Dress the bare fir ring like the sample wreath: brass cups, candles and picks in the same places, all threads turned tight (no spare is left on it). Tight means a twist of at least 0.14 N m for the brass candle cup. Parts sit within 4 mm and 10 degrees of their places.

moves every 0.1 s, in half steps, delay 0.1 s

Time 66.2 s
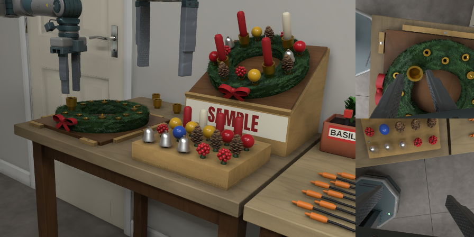C516 R495527429500600500561500421128e470443349 L416564547500600500535500594046e348494598

hold
hold
B500500499
B504496490
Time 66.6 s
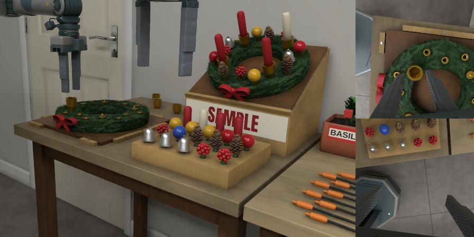C516 R495527429500600500561500421128e470443349 L417564547500600500535500594046e348494598

B510489473
B516481454
B520476441
B521473437
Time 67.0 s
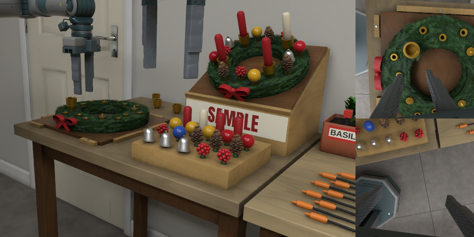C516 R501527410500600500552500414128e468443333 L437564537500600499546501589046e375494595

B520474440
B517479450
B511487466
B504495485
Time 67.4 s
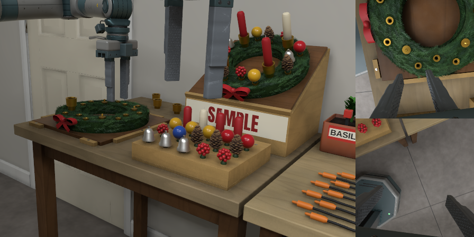C516 R508528385499600501540501408128e464443316 L461564520500600500557500582046e404494588

hold
hold
hold
hold
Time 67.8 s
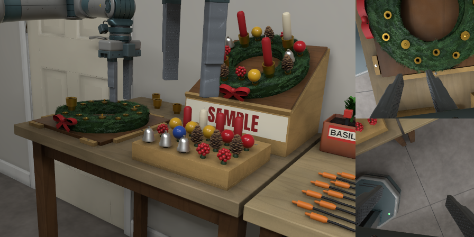C516 R506527384500600500539500408128e462443313 L461564519500600499558500581046e409494586

hold
hold
hold
L497498503
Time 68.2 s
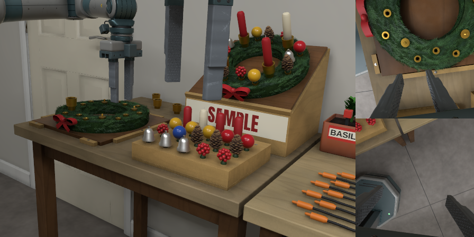C516 R507528383500600500538500408128e462443313 L462564519500600500558500581046e410494586

L501500513
L504502530500502500500
L508504561504510502500
L512508591505520504500
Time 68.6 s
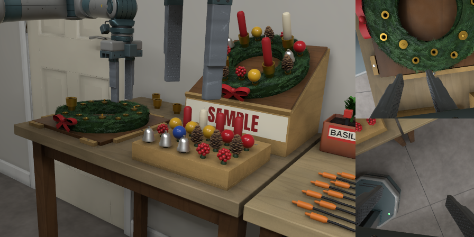C516 R507527383500600500539500408128e462443313 L462564521500600500559500581046e409494586

L517510619507534508500
L520512641509544509500
L522512652511550509500
L524512657512552508510e461500518
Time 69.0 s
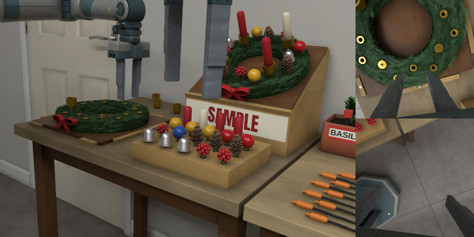C516 R507527384500600500539500408128e462443313 L465566539496600503572500570046e403496589

L523512659514552508500e470498513
L524512662515554507500e473498512
L525512660515554507500e479498508
L524512662515554505500
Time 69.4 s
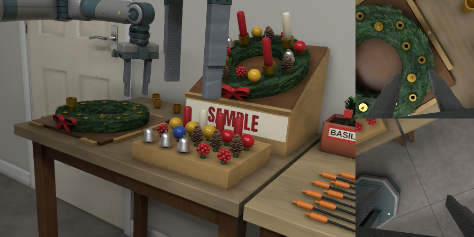C516 R507527384500600500539500408128e462443313 L469568563494599511588500547056e397496592

L525514660517554506500
L525512660518554504500
L527512661517554501500
L527512661517554501500
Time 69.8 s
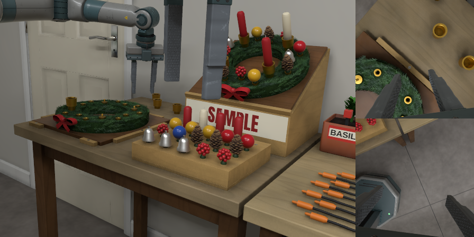C516 R507527384500600500539500408128e462444313 L473570590496598521598501517056e393496593

L527512661513554499500
L527512659512554499500
L527512659508554497500
L526512656505552498500
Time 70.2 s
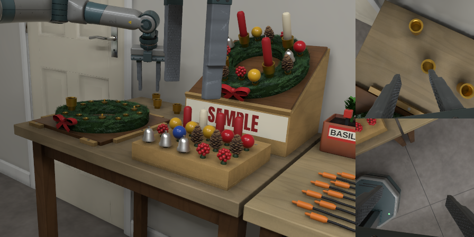C516 R507527384500600500539500408128e462444313 L477573614502596526599501489056e391498594

L524516647503544497500
L523518631503532497500
L517520600503520497500
L514518567
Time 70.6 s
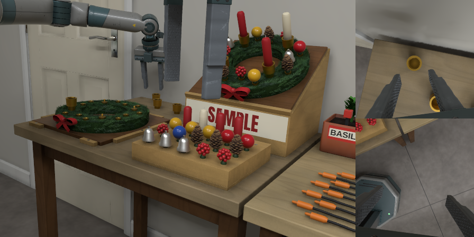C516 R507527384500600500539500408128e462444313 L480575634507596526596500471056e392501594

L509512535
L504506515
hold
hold
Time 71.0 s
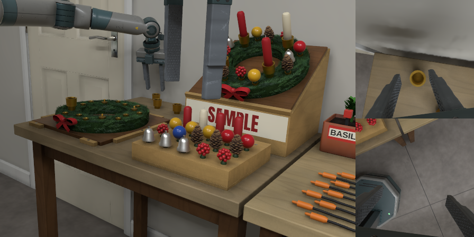C516 R507527384500600500539500408128e462444313 L481578640509596526595500468056e396503593

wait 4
L500496496
hold
hold
hold
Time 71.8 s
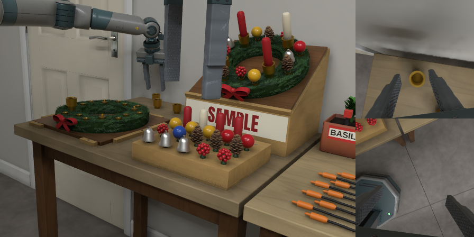C516 R507527384500600500539500408128e462444313 L482578640509596527595500468056e396503593

hold
L502504496e515496496
L503514493e513502495
L503530493
L500544496
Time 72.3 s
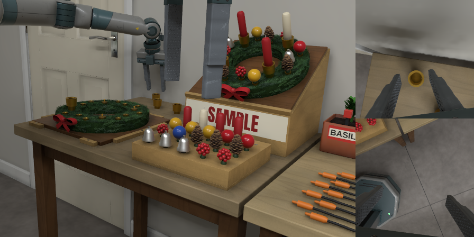C516 R507527384500600500539500408128e462443313 L482579639509596527595500468056e396502592

L499550497
L498546499
L498532499
L498516499
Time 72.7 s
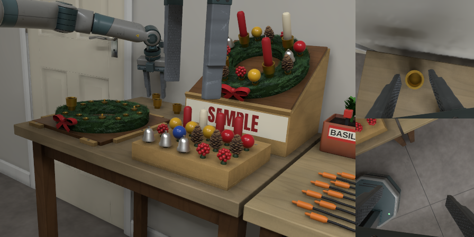C516 R507527384500600500539500408128e462444313 L482587639509596527595500468056e397506592

hold
L498500499500500500460
L498498499500500500460
L498498499500500500460
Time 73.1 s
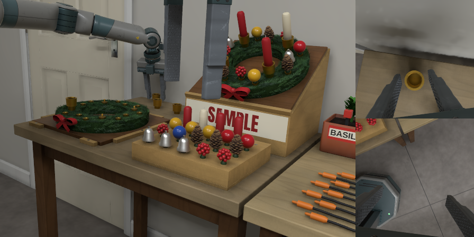C516 R507527384500600500539500408128e462444313 L482588639509596527595500468034e398506592

L498498499500500500490
L498498499500500500490
L498498499500500500490
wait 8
L496488498
L492474494
L480458476500494500500
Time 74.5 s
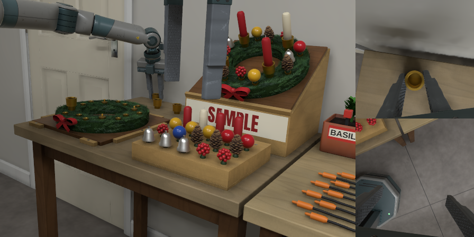C516 R507527384500600500539500408128e462444313 L482587639509596527595500468034e398506592

L462446452500486500500
L442440424500472500500
L426442401500460500500
L415444387499452502500
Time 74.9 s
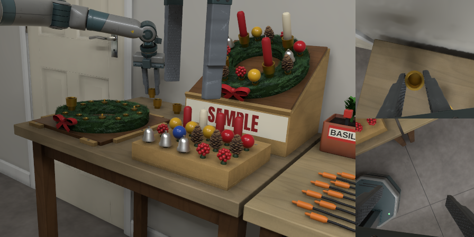C516 R507527384500600500539500408128e462444313 L477580632507596528597500476034e391502594

L410446379499446502500
L408446378499444502500
L408446378497444501500
L406450377497444501500e462474507
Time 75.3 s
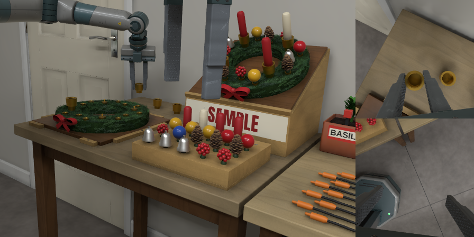C516 R507527384500600500539500408128e462444313 L464572614499596529600500503034e381498597

L406454377497444501500e472480505
L406462377499444502500e479484504
L408472378499444502500e481488503
L415482387499450502500e486494502
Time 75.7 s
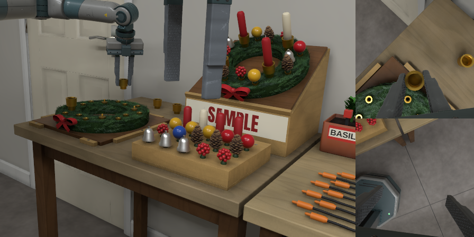C516 R507527384500600500539500408128e462443313 L451565596492596527595499531034e374495598

L423490398499460502500
L439496420499472502500
L457500444
L473502466
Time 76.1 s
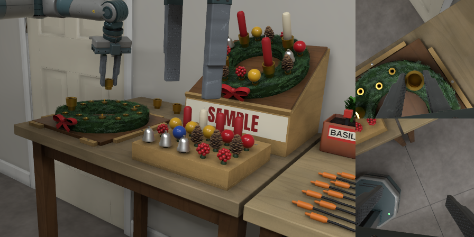C516 R507527384500600500539500408128e462443313 L440564581486596525587499550034e372494599

hold
hold
hold
hold
L498524499
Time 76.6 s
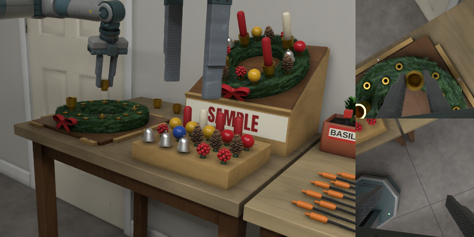C516 R507527384500600500539500408128e462443313 L438564578485596524585500552034e371495599

L498550499
L498562499
L498556499
L498536499
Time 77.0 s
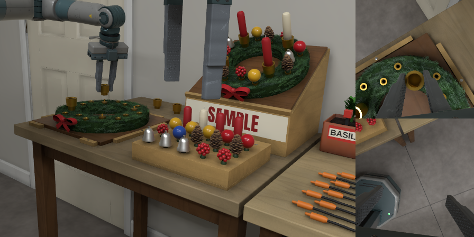C516 R507527384500600500539500408128e462443313 L438571578485596524585500552034e372498599

hold
hold
hold
hold
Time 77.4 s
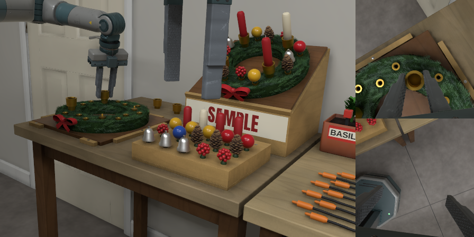C516 R507527384500600500539500408128e462443313 L438574578485596524585500552034e372499599

L498502499498500499512
hold
L498500499
hold
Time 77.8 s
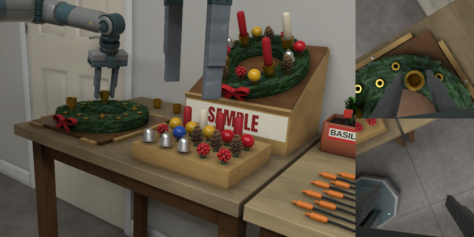C516 R507527384500600500539500408128e462443313 L438575578485596524585500552046e372499599

L499496497498500499500
L499498497486500492500
L502498496472500483500
L499498497462500477500
L500496496459500475500
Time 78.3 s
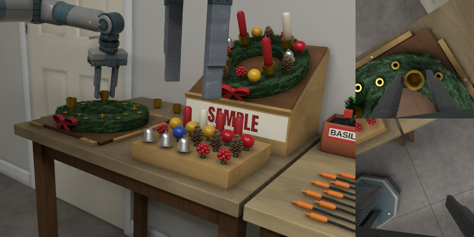C516 R507527384500600500539500408128e462443313 L438575578489598516585501552046e365500599

L500496496468500479500
hold
hold
hold
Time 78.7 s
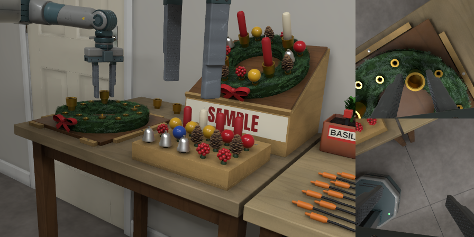C516 R507527384500600500539500408128e462443313 L438574577500600500585500552046e356500600

hold
L498498499
L498498499500492500500
L498498499500456500500
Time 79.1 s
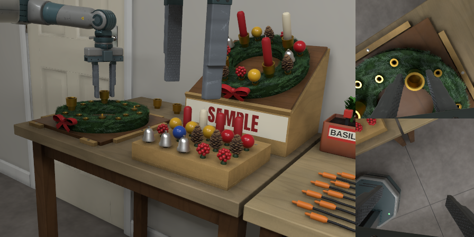C516 R507527384500600500539500408128e462443313 L438574577500600500585500552046e356500600

L498498499500414500500e504496502
L498498499500380500500
L498498499500362500500
L498500499500356500500
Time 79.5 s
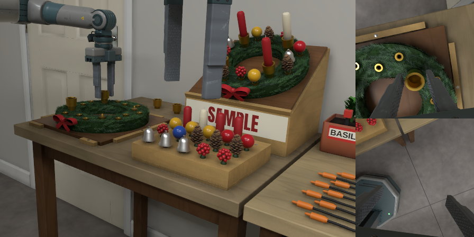C516 R507527384500600500539500408128e462443313 L438574577500600500549500587046e356500600

L498500499500354500500e504500502
L498498499500352500500
L498498499500352500500
L498498499500352500500
